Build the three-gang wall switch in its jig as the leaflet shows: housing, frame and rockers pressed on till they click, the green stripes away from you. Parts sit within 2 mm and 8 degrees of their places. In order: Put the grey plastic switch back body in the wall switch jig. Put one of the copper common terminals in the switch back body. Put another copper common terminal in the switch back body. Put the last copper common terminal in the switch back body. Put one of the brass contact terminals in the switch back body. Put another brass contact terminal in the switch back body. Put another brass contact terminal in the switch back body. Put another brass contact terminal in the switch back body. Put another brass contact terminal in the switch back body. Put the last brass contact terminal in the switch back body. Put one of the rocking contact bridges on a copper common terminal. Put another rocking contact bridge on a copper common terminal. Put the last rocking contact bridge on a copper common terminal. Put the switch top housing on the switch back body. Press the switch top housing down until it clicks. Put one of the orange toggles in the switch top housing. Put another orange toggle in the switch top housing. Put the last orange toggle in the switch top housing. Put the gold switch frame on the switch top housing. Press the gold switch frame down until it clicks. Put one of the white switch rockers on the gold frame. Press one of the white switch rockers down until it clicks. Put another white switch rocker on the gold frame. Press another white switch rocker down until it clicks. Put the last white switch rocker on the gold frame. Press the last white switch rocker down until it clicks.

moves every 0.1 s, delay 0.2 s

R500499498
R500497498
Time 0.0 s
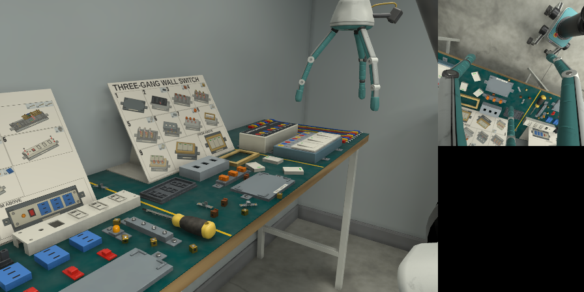C515 R572521440500600500431500428175t500404700i583548700m417548700e649475402

R501494498e500495499
R502489497e500488495
R502483497501500501500e501481492
R502478496e500475492
R501474497e500470492
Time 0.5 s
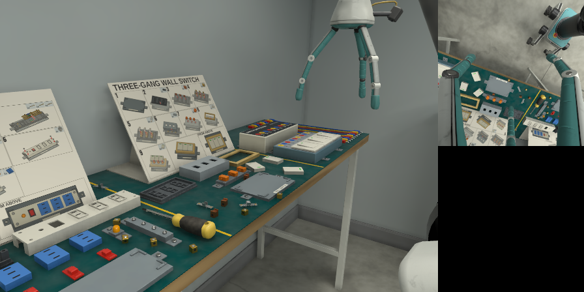C515 R572519439500600500431500428175t500404700i583548700m417548700e649471399

R501471497e498466492
R501467497e497464491
R500465498501500500500e496464491
R500466498e496465492
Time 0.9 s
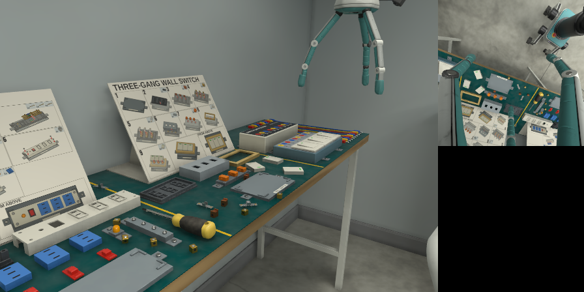C515 R573510439499600500431500428175t500404700i583548700m417548700e649460395

R500469498e497467494
R500471499e498469495
R500474499e498470496
R500473499e498470496
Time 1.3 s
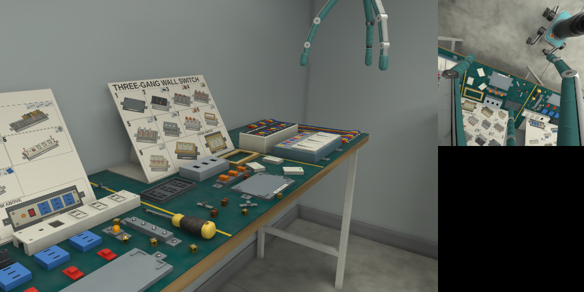C515 R573499438499600501431500428175t500404700i583548700m417548700e648448392

R500472498e498470496
R500472498e498470497
R499472498e498470497
R499471499e497470497
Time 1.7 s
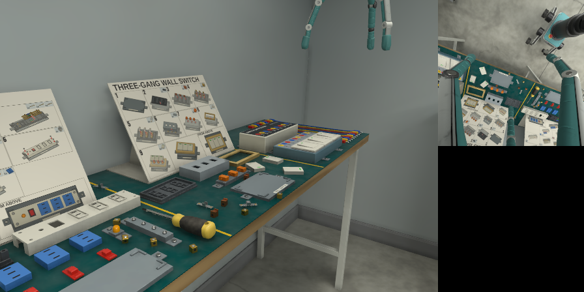C515 R573490438499600501431500428175t500404700i583548700m417548700e647437390

R499472499e497471497
R500473499e497472498
R500474499e498473499
R500473499e498474500
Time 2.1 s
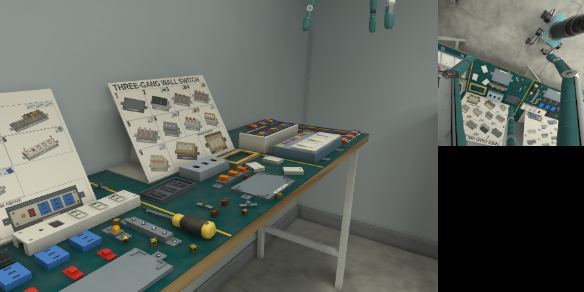C515 R573481439499600501431500428175t500404700i583548700m417548700e646427388

R499473499e498475501
R499473499e499476502
R499475499500500500500e499476503
R499474499e499476503
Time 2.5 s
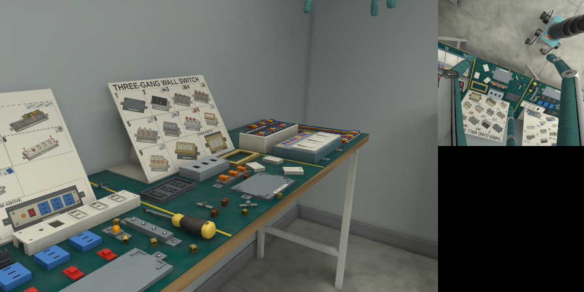C515 R573472439499600501431500428175t500404700i583548700m417548700e645417387

R499473499e499476503
R499474499e500477504
R499474498e500477504
R500473499e500477504
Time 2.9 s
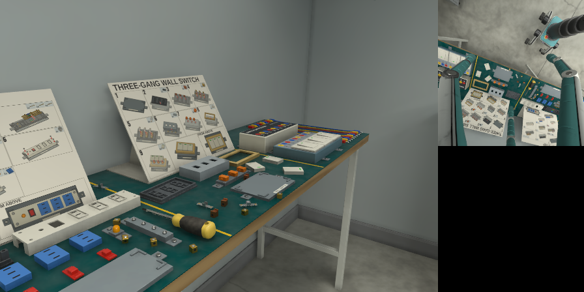C515 R573463439499600501431500428175t500404700i583548700m417548700e645409387

R499473499500500500500e499477503
R499474499e499477503
R499474498e499477503
R499475498e500477504
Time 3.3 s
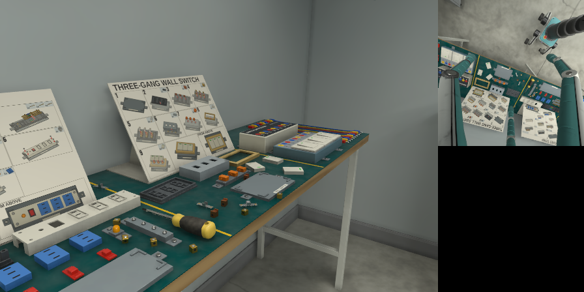C515 R573455439499600500431500428175t500404700i583548700m417548700e644400387

R500474498e500477504
R500475499e500477504
R500476499500500500500e500477504
R499479499e501477504
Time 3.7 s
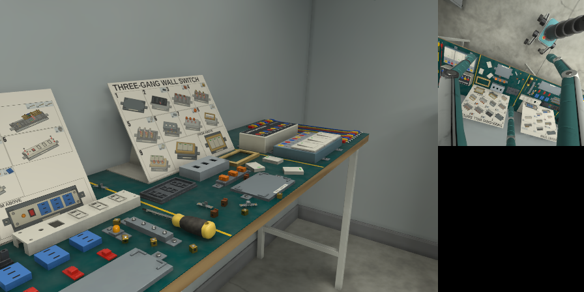C515 R572447439500600500431500428175t500404700i583548700m417548700e644392387

R499483498e501481504
R499488498e501488504
hold
hold
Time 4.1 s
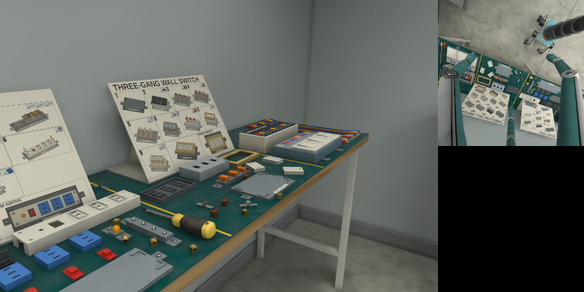C515 R572440440500600500431500428175t500404700i583548700m417548700e644385388

hold
hold
hold
B505497502
B515492505
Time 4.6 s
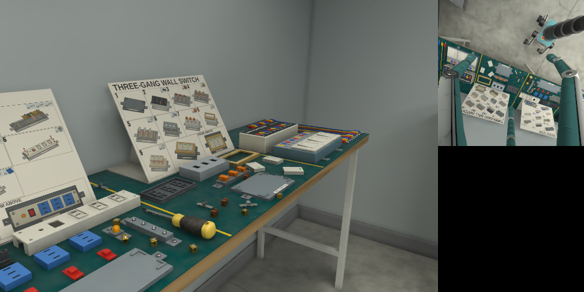C515 R572440440500600500431500428175t500404700i583548700m417548700e644384388

B528486509
B539481512
B547476516
B554473518
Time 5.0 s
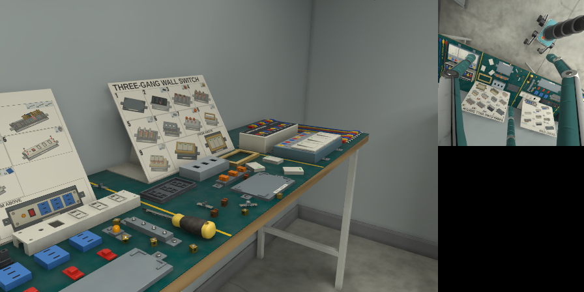C515 R566439446500600501432500426175t500404700i583548700m417548700e638385400

B558472519
B560471519
B558472520
R499497495 B554474518
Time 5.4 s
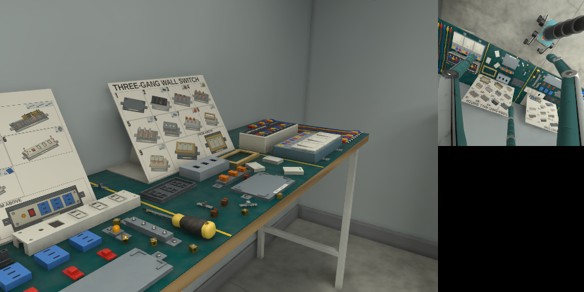C515 R550440470500600500436500423175t500404700i583548700m417548700e624385427

B547478516
B538482513
B527486510
B516492505
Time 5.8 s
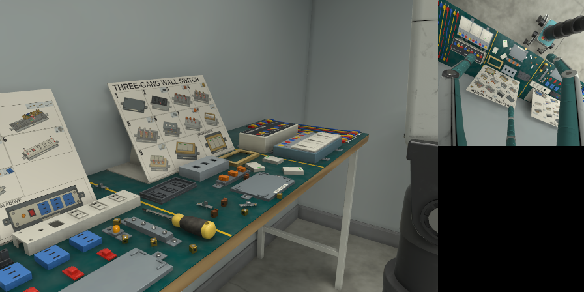C515 R533440490500600500440500420175t500404700i583548700m417548700e609384448

hold
hold
hold
hold
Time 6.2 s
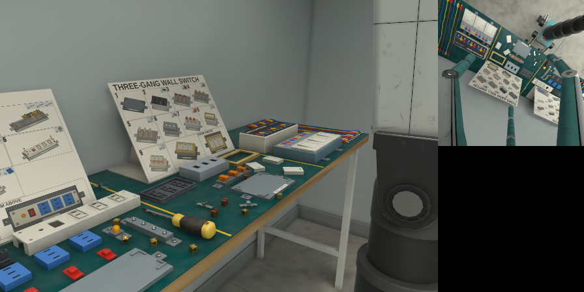C515 R528440495500600500441500419175t500404700i583548700m417548700e606384453

hold
hold
hold
hold
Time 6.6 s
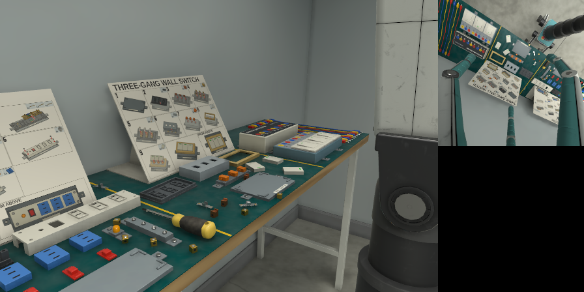C515 R528439494500600500441500419175t500404700i583548700m417548700e606384453

hold
hold
R501508495500502500500t500505500i496498500m504498500e506507508
R501520491500503500500t500510500i491495500m509495500e512513515
R502537486500505500500t500512500i490494500m510494500e520524526
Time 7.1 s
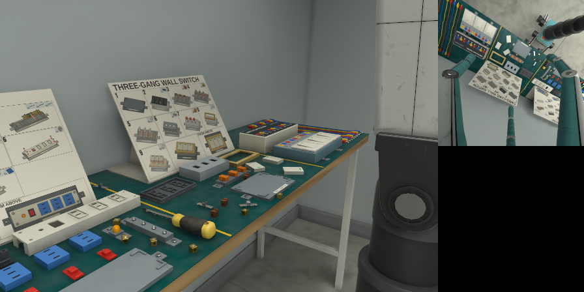C515 R528439495500600500441500419175t500404700i583548700m417548700e607385453

R502550482500507500500t500511500i491494500m509494500e523531532
R502563478500509500500t500511500i491495500m510495500e524532530
R503571475500510500500t500511500i490495500m510495500e520526523
R503576472500511500500t500511500i490495500m510495500e516521516
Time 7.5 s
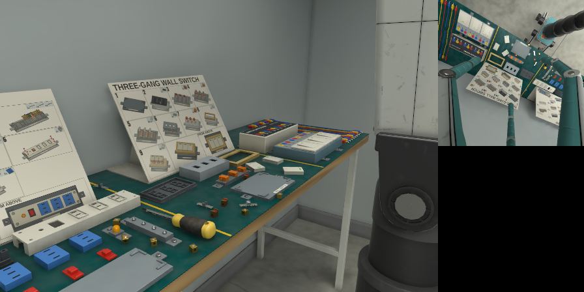C515 R529453491500600500436500423150t500419700i571540700m429540700e613393462

R503577471500512500500t500511500i490494500m509494500e511517514
R503578471500513500500t500511500i491494500m509494500
R503577472500513500500t500503500i500499500m500499500
R503572474499512501500t500511500i486492500m514492500
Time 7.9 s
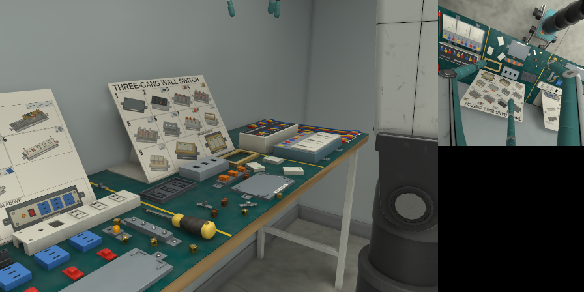C515 R529478482500600501426501432121t500434700i558534700m442534700e617398466

R503565476499511501500t500502500i498499500m502499500
R502554480500510501500t500503500i497499500m503499500e491510511
R502544483500509500500i502501500m498501500
R501532487500508500500
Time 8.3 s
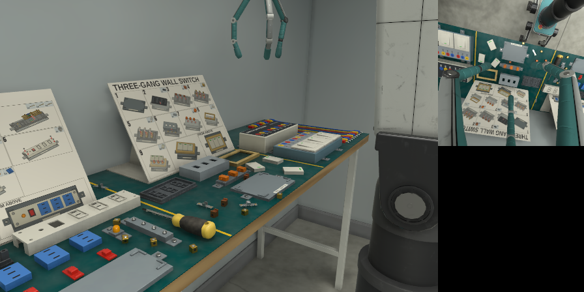C515 R530503474500600500418500443103t500442700i550529700m450529700e613400469

R501522491500506500500
R501512494
hold
hold
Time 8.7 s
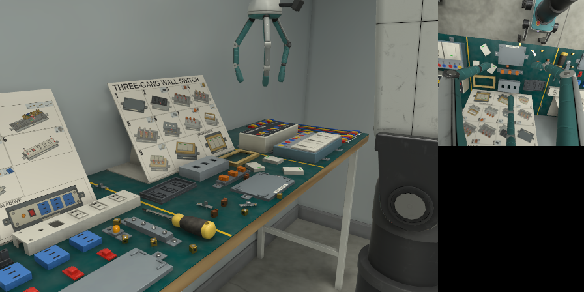C515 R531514470500600500413500451105t500441700i551529700m449529700e610401471

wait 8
R500498497
R500497497
hold
hold
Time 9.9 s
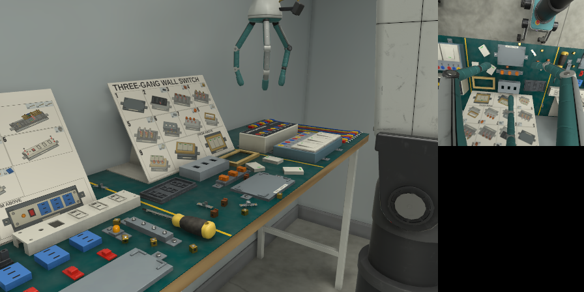C515 R531515470500600500413500451105t500441700i551529700m449529700e610401471

hold
R500510499
R500524499
R501544499
R500559499e475520520
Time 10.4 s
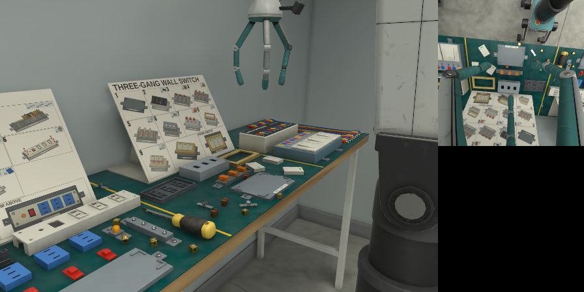C515 R531516470500600500413500451105t500441700i551529700m449529700e608401471

R500569498
R500571498
R500564498
R501554498
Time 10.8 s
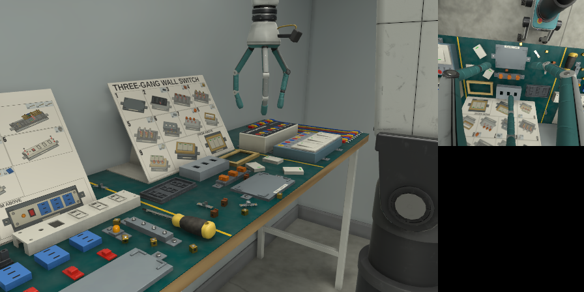C515 R531536470501600500413500451105t500441700i551529700m449529700e597408478

R501539498e480522513
R501527498e492521512
R500514499e501516510
hold
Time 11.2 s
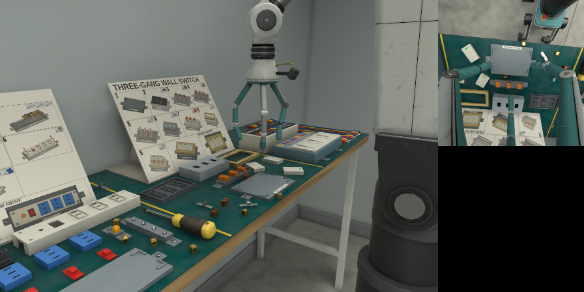C515 R531554470501600500413501451105t500441700i551529700m449529700e587414482

hold
R500499498
hold
hold
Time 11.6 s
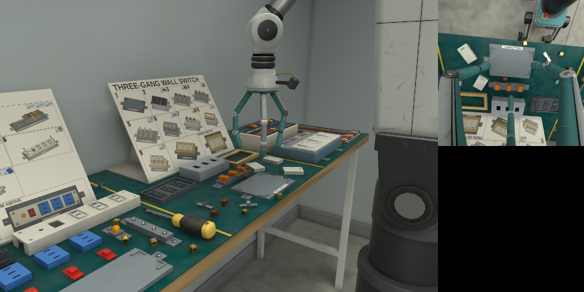C515 R531557470500600500413500451105t500441700i551529700m449529700e587416483

B500504500
B499515500
B498532499
B497547499
B496556499
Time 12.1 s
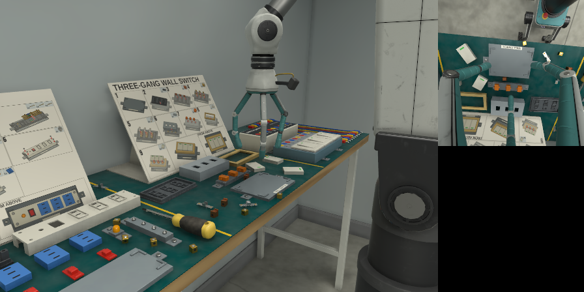C515 R530557468500600499413500451105t500441700i551529700m449529700e583416478

B496557500
B496551500
B497538500
B498520500
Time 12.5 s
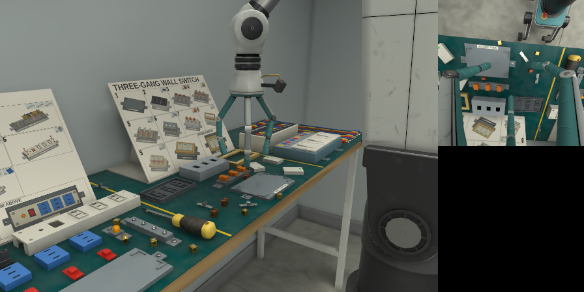C515 R516556446501600501413501451105t500441700i551529700m449529700e570415458

hold
hold
hold
hold
